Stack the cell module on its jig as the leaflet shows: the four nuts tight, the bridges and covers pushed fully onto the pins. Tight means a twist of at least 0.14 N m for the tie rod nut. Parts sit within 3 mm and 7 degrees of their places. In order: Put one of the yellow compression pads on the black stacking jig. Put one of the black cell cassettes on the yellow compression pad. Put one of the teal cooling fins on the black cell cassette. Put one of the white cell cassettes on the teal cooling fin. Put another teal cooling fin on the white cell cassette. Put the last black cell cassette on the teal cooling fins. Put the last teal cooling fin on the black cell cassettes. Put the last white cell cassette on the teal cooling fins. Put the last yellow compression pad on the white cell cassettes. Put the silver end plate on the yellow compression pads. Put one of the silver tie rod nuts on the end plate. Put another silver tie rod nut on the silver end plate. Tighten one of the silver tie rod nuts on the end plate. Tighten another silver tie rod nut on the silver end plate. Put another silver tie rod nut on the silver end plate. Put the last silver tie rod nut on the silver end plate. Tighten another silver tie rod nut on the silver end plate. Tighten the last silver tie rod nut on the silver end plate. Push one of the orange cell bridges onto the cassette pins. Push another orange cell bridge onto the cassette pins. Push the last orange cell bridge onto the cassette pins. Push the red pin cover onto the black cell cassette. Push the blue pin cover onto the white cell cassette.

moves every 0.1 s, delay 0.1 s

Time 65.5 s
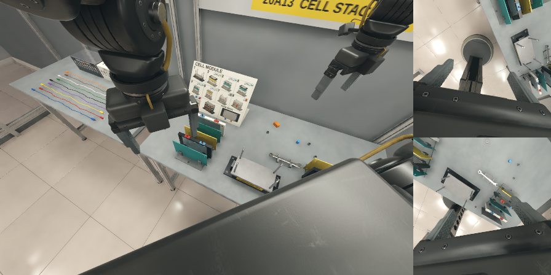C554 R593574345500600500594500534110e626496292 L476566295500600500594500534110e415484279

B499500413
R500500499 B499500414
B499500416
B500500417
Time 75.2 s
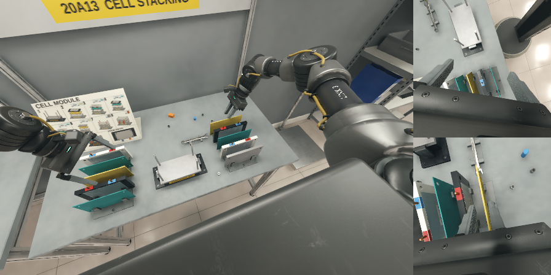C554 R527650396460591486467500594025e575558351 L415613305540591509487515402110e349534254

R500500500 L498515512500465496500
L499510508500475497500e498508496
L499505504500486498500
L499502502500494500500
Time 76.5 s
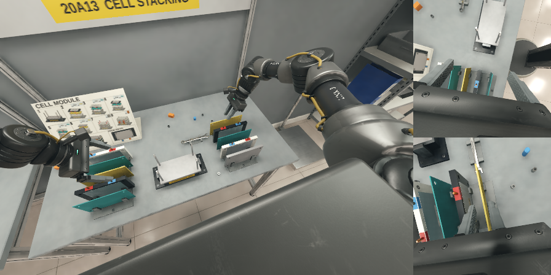C554 R526653396460591486467500594025e574560351 L414618309536590526532514406110e346540250

R499521501
R500514501
R501508500
R500503500
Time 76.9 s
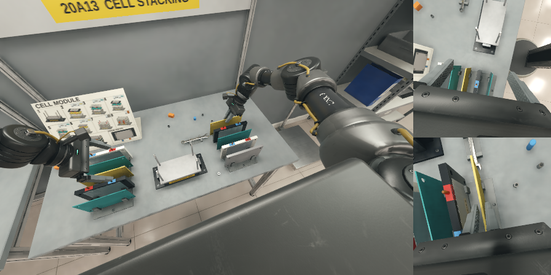C554 R526661396461591486467500594013e570566351 L414618309536590526532514406110e346540249

hold
hold
R500500500500500500486
hold
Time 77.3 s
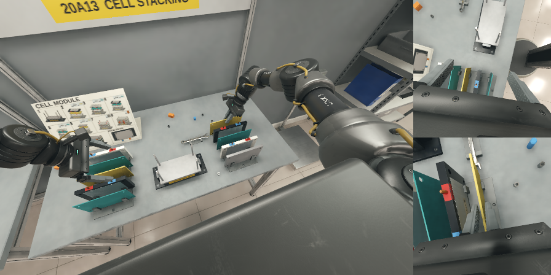C554 R526662397460591486467500594013e569567351 L414618309536590526532514406110e346540250

hold
hold
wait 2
R500495500
R500488500
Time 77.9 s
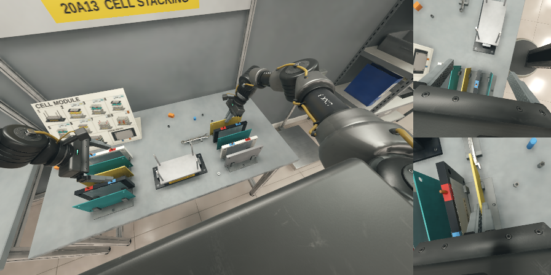C554 R526662397460591486467500595003e569567351 L414618309536590526532514406110e346540250

R500477500
R499468499
R494460498501500501500
R488455495502500501500e517468501
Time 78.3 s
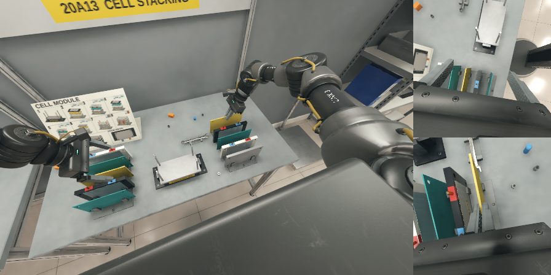C554 R526655396460591487467500595003e573562351 L414618309536590526532514406110e346540249

R481453492503500501500e516467498
R477454487505499502500
R477463480508498504500
R481474472512496506500
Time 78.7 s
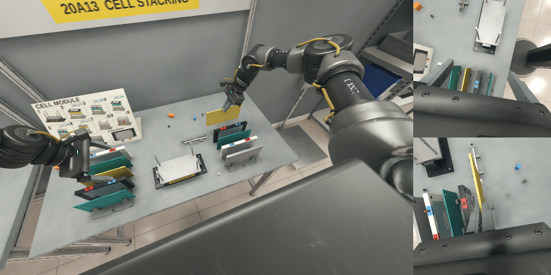C554 R519638394459591491467495594003e580550350 L414619309536590526532514406110e346541249

R485483466515495508500
R487487461517495509500
R487490459517495510500
R486490458517494510500
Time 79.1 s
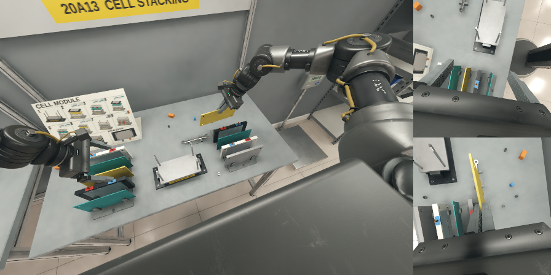C554 R513630382452587506463474589003e595549345 L414619309536590526532514406110e346541250

R486490458518494509500e528508485
R486490458518494509500e522510486
R487489458518495509500e520511488
R487489458518495510500
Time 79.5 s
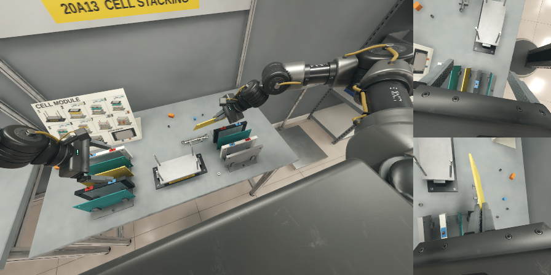C554 R507626366441577522462449577003e607552339 L414618309536590526532514406110e346540250

R485491460518495510500
R482495462517496509500
R477500467517499509500
R472505471516502509500
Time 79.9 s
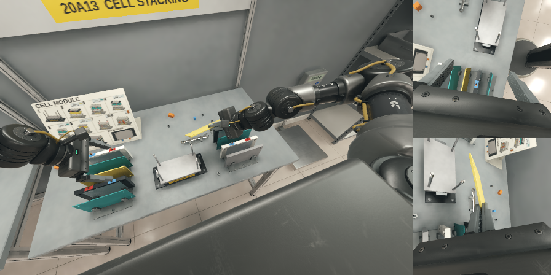C554 R501622350430562536465427559003e611560335 L414618309536590526532514406110e346540250

R473509476515503508500e483578485
R475510479513504507500
R477509482513504507500
R475510480514504508500
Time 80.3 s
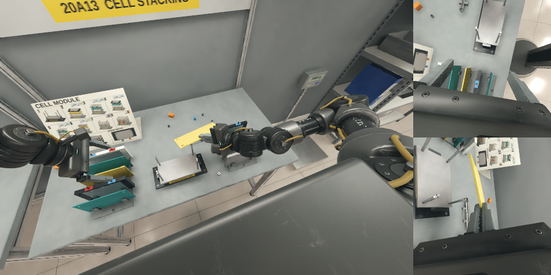C554 R490624340426547549474414544003e605587330 L414618309536590526532514406110e346540249

R473511479516505509500
R470514476517507509500e455582429
R467515474519507509500e454564433
R467517474519507509500e457547442
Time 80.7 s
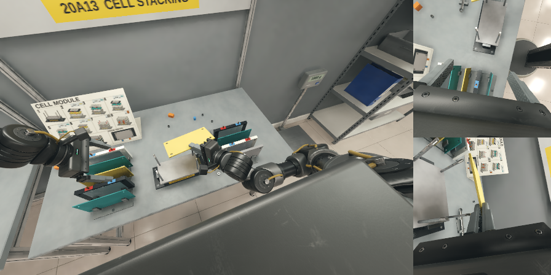C554 R480629331425529560486405528003e591623308 L414618309536590526532514406110e346540250

R469522475518507508500e461535450
R474523478515506507500
R482521485511504505500
R490517491506502503500
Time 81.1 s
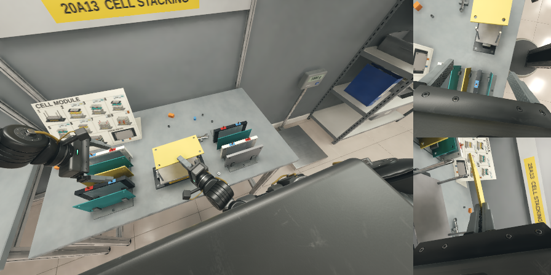C554 R468637322430506571497400506003e576638288 L414618309536590526532514406110e346540250

R496512496503501501500
R499506499
hold
hold
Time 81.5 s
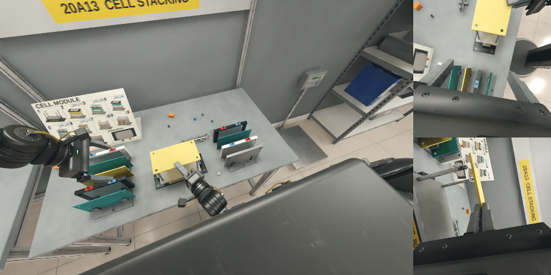C554 R466642320431500573499400500003e572640284 L414618309536590526532514406110e346540250

hold
R500500500
R499501500
R499502501
R499503501
R500504501
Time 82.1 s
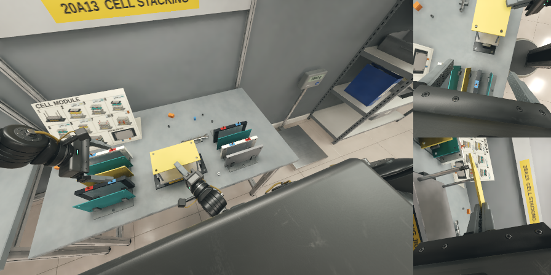C554 R465643320431500572499400500003e572640284 L414618309536590526532514406110e346540250

R500505500500500501500
R500505500
R500505500
R500505500
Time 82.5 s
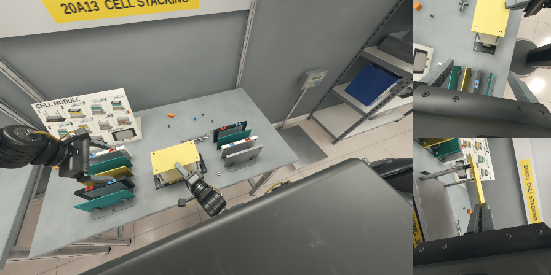C554 R465645320431500573500400500003e572640283 L414618309536590526532514406110e346540250

R500504500
hold
hold
R500500499
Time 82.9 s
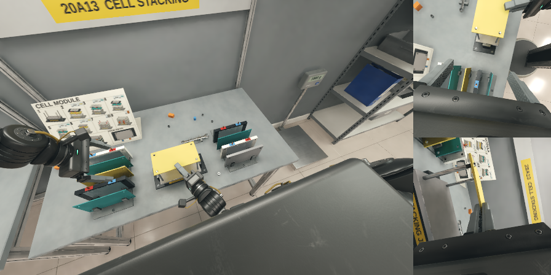C554 R465647320431500572500400500003e572640283 L414618309536590526532514406110e346540250

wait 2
R501503500 L496504499499500500460
R501507500 L490510498498500500460
R501515500500500499500 L480520496496500499460
R500521500499500499500 L472527495495500498460
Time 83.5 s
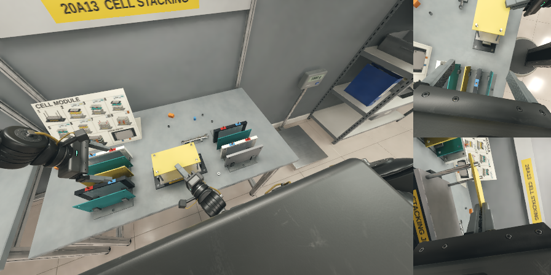C554 R465648320431500572500400500003e572640283 L411621309536590524532512406098e346541249

R499526500e496502497 L466534494494500498460
R499528500498500500500e495502497 L464537494494500498462
R500529500498500499500e494502496 L464538494495500498500
R501527500498500499500 L467537493496500498500
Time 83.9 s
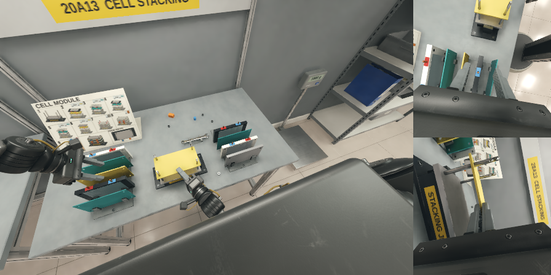C554 R465659321431502572500400502003e571641281 L398634307539591517532504405040e344548245

R501522500498500499500 L472536492497500499500
R501517500497500499500 L478533493
R500510500 L485525495
R500505500498500499514 L491516497
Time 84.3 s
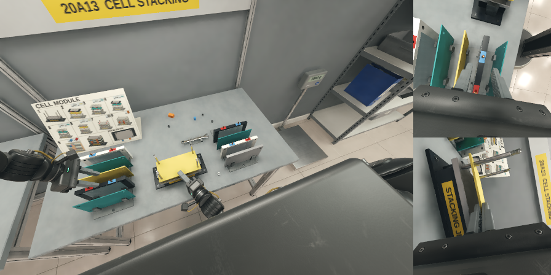C554 R465667321431505572498400505003e569642280 L388648305541590514532500405038e343554243

R500501500499500500507 L496507499
R501500500
R501502500
hold
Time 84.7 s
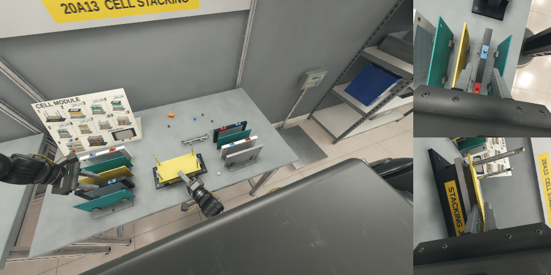C554 R465668321431506572498400507010e569642279 L386651304540590514532500405038e343556242

R501500498
R503499496
R506499491
R509499488
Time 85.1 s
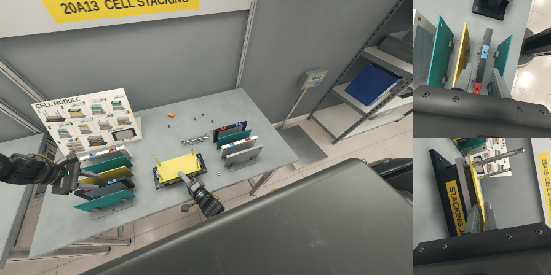C554 R466668319431506572498400507010e570642279 L386651304540591514532500405038e343556242

R511499484
R511499482
R509499484
R506499489
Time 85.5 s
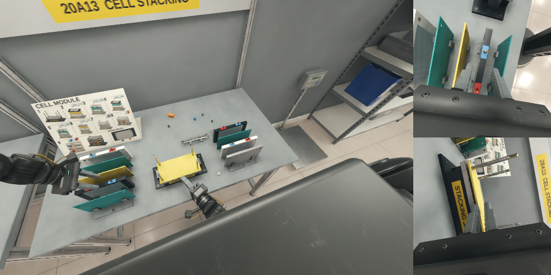C554 R470668313431506572498400507010e573642275 L386651304540591514532500405038e343556242

hold
hold
hold
R503494500499500499500 L500503500
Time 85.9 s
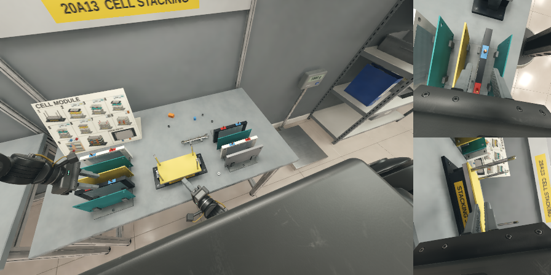C554 R471668311431506572498400507010e574642274 L386651304540591514532500405038e343556242

R508486501498499499500e512496510 L500508499
R516473502496498498500e524491518 L500515499e502505506
R522462505495497498500 L500521500500500500488
R525457507493496497500 L500522501
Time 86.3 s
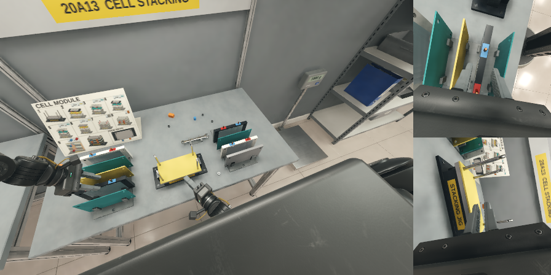C554 R475660312430510571496401510010e579640277 L386655304540591514532500405038e344558243

R526458512491495496500 L500520500
R524466518488495495500 L500514500500500500500
R523475523486495494500 L500508500500500500474
R522480527484495492500 L500503500
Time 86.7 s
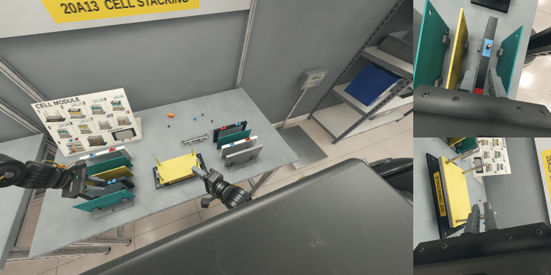C554 R485645317427524564489404524010e593632287 L386662304540590513532500405019e345562245

R522482529483495491500e529450561
R520484528484495492500e528437565
R518486526485495492500e528426562
R515491520488497493500e522438543
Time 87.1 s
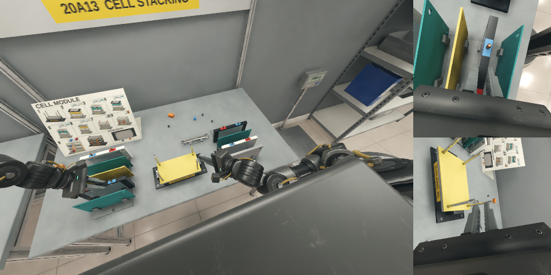C554 R493639327427544551477413543010e605615308 L386662304541590513532500405016e345562245

R510496511e512465522
Re504488507
hold
hold
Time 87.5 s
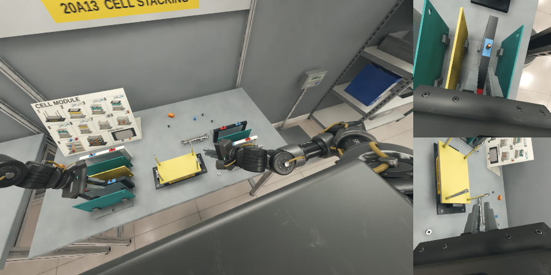C554 R496636331428552546472418549010e611599319 L386662304540590514532500405016e345562245

hold
R500499501499500500500
R505495507495498498500 L500497500
R512490515490497495500e509444528 L500493500
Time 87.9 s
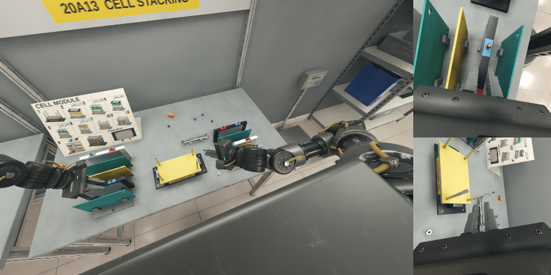C554 R496636331428552545472418550010e611598319 L386662304540590514532500405016e345562245

R518487521485497493540e508430531 L500484501
R520487519483499492540 L501472501
R520486515481502491540 L504461502501500500500
R518485510481504490540 L509452503502500500500
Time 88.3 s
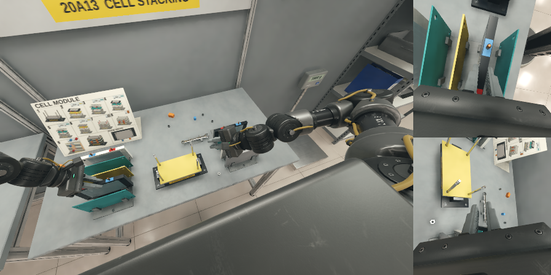C554 R502631338431565533464431563023e614576329 L386655304540591513532499405016e345559244

R516486507481506489540 L516450506503500501500e497475495
R514486507482506489540 L522450509505501501500e498475497
R514486506482506490540 L526458510508502502500
R514485506482506491537 L527467512512503502500
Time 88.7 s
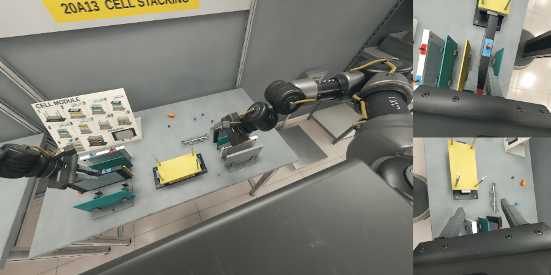C554 R508626342442580519463453580080e610559336 L393637307538591517532505405016e343550242

R513484505482506491500 L526476512516504503500
R511485504483506491500 L524483512518504504500
R509487503485505492500 L523488511519505504500
R506490502489504495500 L524489511520505504500
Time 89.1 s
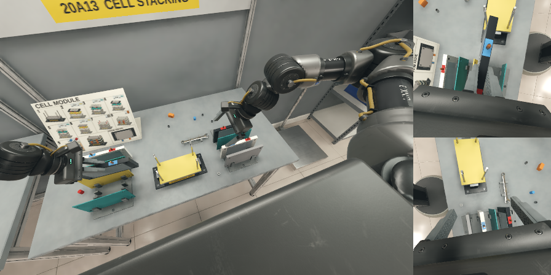C554 R513620344453588504466478591110e606549339 L402629311535587535526527407016e343548240

R504494501494502497500 L524489512520506504500
L524488512520505504500
L525488511520505504500e500512499
R501500499 L525487511520505504500
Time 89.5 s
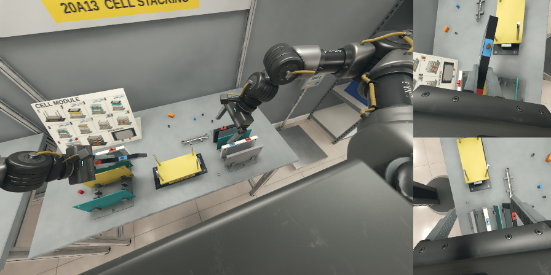C554 R514618344456590498468486594110e605545339 L412625316533577555518552416016e342553239

L526489510520505505500
L528492509520504505500
L533497507520502504500
L538502504520500504500e513560503
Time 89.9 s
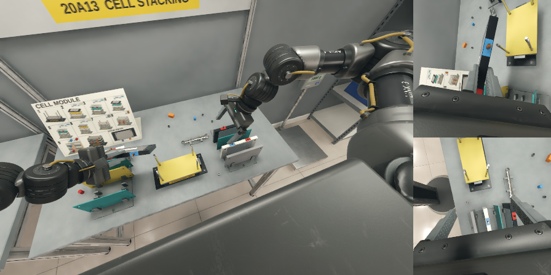C554 R514618344456590498468486594110e605546339 L422622320533562572509573433016e343561241

L539506501519497503500e521576501
L537508499517496503500e532590493
L533508499515496502500e544596484
L534509499515497503500e559600476
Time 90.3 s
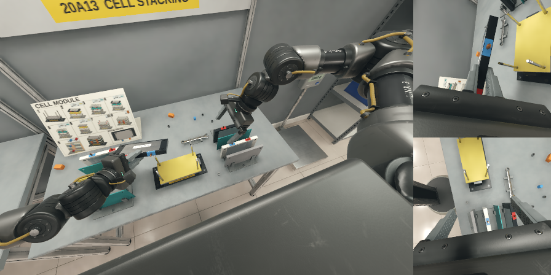C554 R514618344456590498468486594110e605546339 L437624321527544585507588452016e351588241

L538510499517496503500e573597473
L539511499519495504500e578582473
L542512498520494504500e578564476
L542515498520494505500e569547480
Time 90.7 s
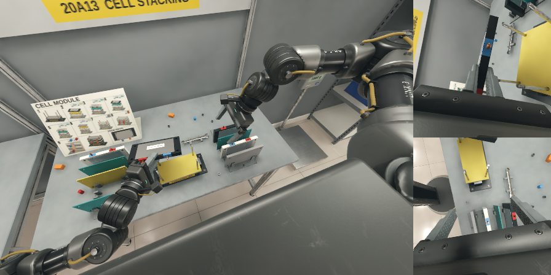C554 R514618344456590498468486594110e605545339 L451629321521525594505596473016e376623233

L540518498520494505500e560533485
L533521498518495505500e548522490
L525521497513496504500e534514493
L515517497508498503500
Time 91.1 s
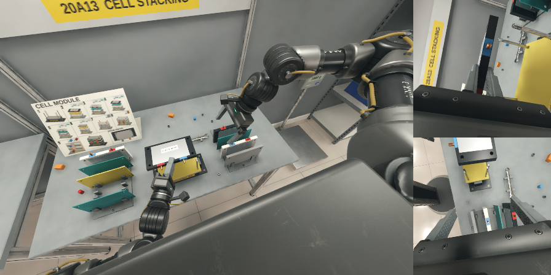C554 R514618344456590498468486594110e605546339 L464636321512503599501600497016e400638226

L507510498
L502505499
hold
hold
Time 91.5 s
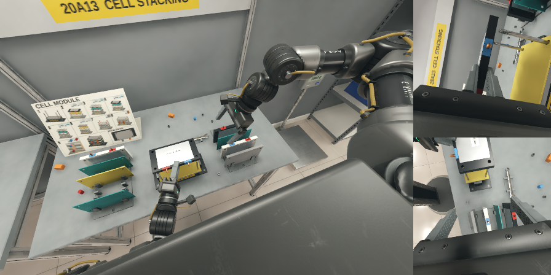C554 R514618344456590498468486594110e605546339 L467641320511499599499600501016e405640225

hold
L500497500502500500500
hold
L499499500503500500500
L499501499
L499503499
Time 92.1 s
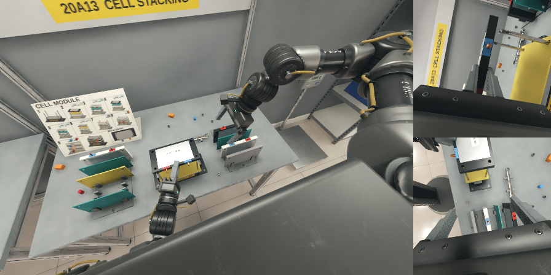C554 R514618344456590498468486594110e605546339 L467641320511498599500600502016e405640225

L500504499
L500505500
L500504500502499500500
L500503500
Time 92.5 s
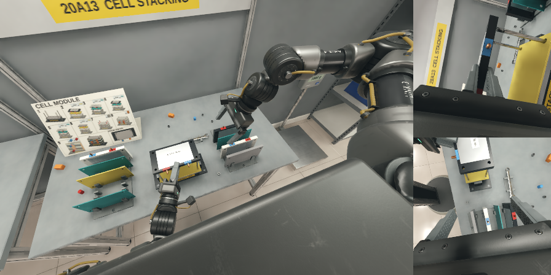C554 R514618344456590498468486594110e605546339 L467643320511498599500600502016e405640224

L500502500
L500501500
hold
hold
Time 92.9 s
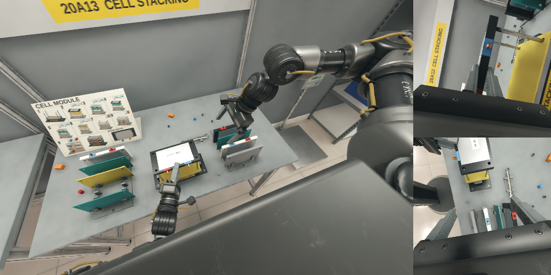C554 R514618344456590498468486594110e605546339 L467645320510497599500600503016e406640224

hold
hold
hold
L500497500
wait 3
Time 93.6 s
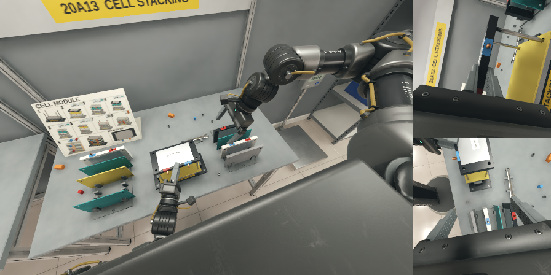C554 R514618344456590498468486594110e605546339 L467645320510498599500600502016e406640224

R503504504499500500460 L500501500
R507510510498500499460 L500506500
R513520521497500499460 L500514500
R518527530496500498460e504509500 L500520500500500500500
R522533536494500498460e500510500 L500525500499500500500e504502498
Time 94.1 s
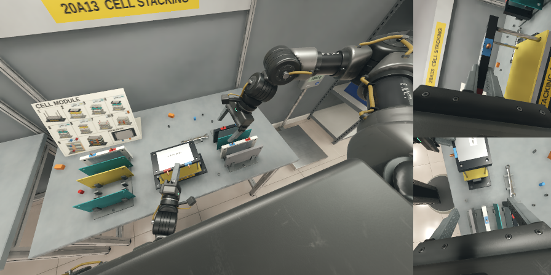C554 R517622348457590496467489594090e606548339 L467647320510497599500600503016e407640224

R523534538494500498460 L500527500e505502500
R524536536495501498463 L500527500500500500500
R524536532496501498500 L500525500500500500500
R523536523497500499500 L500519500499499500500
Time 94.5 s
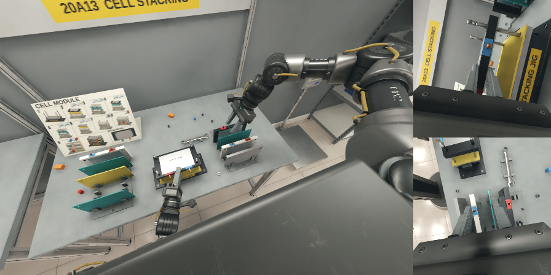C554 R526635362459591489467497594033e605552340 L467658320510499599501600501016e409641223

R521534516 L501513500499499500500
R516527509 L501507500
R510518504 L501504500499500500515
R505508501 L501501501499500500507
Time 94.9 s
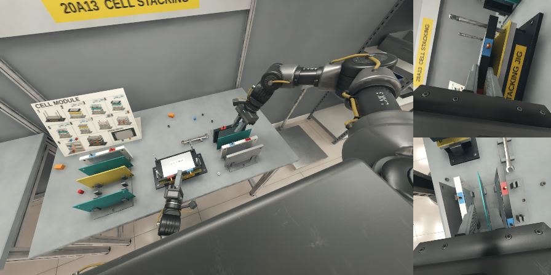C554 R534648369460590486467500594024e603558340 L467664320510502599501600498016e411642223

R502503500 L501499501500500500500
hold
R500500500
L502498498
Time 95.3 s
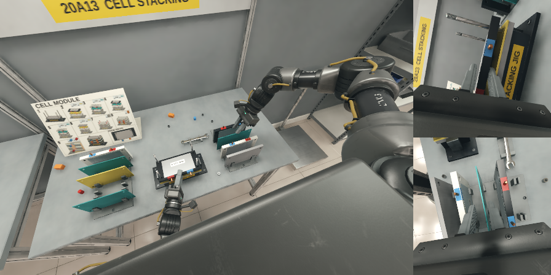C554 R535650370460591486467500594024e603559340 L467665321510503599501600496024e411642223

L503498496
L507497491
L511497485
L515497478
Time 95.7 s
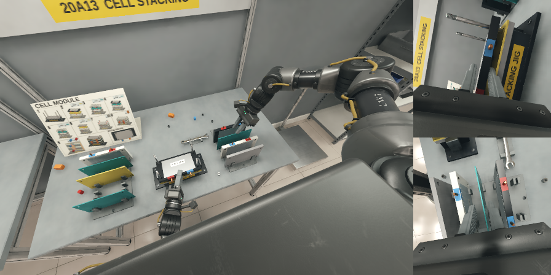C554 R535651370460591486467500594024e603559339 L468665320509503600501600497024e412642222

L519497472
L517496471
L508497482
hold
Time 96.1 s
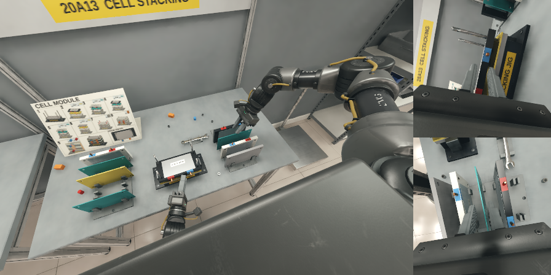C554 R535650370460591486467500594024e603559341 L472664313510503599501600497023e414643218

L499502501
hold
hold
hold
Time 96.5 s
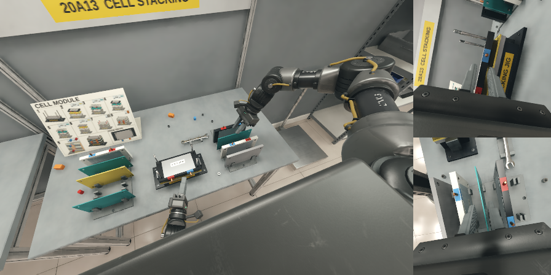C554 R535651369460591486467500594024e603559339 L473664311510503599501600497023e415643216

hold
hold
L499502501
hold
